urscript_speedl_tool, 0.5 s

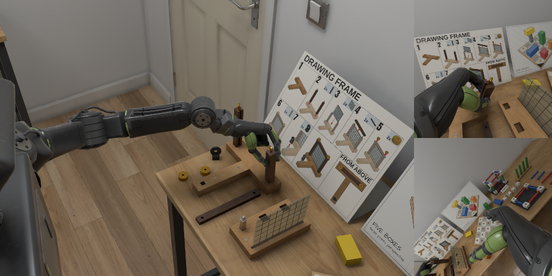R 167 703 342, 17 37 91, 92 27 -28, 96, tips 15 -12 123, 21 106 124, 4 106 125, -13 107 122, -28 104 102. L 159 911 910, 43 81 -41, -85 20 -49, 15, tips 15 -32 125, 24 -61 126, 7 -62 125, -10 -43 56, -22 -41 51. Base. Camera 1052, -1 68 74, 100 1 0

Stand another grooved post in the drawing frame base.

speedl(in_tool([0.000, 0.000, 0.000, 0.00, 0.00, 0.00]), a=5) # right
rq_move(0) # right
set_thumb([0.000, 0.000, 0.000]) # right
set_index([0.000, 0.000, 0.000]) # right
set_middle([0.000, 0.000, 0.000]) # right
set_ring([0.000, 0.000, 0.000]) # right
set_little([0.000, 0.000, 0.000]) # right
speedl(in_tool([-0.016, -0.018, -0.008, -0.11, 0.16, -0.11]), a=5) # left
rq_move(254) # left
set_thumb([0.000, 0.000, 0.000]) # left
set_index([0.000, 0.000, 0.000]) # left
set_middle([0.000, 0.000, 0.000]) # left
set_ring([0.000, 0.000, 0.000]) # left
set_little([0.000, 0.000, 0.000]) # left
set_base([0.000, 0.000, 0.000])
